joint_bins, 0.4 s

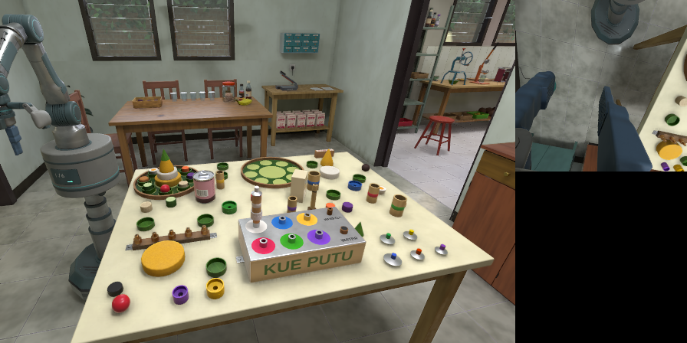R joints -15 12 111 -2 58 5, 468 113 292, -1 -3 -100, -21 98 -3, 70. Torso joints 269. Base. Camera 1376 1063 694, -89 -3 -45, -4 100 1

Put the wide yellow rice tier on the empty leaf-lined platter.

128 129 127 128 128 128 198 128 193 144 128
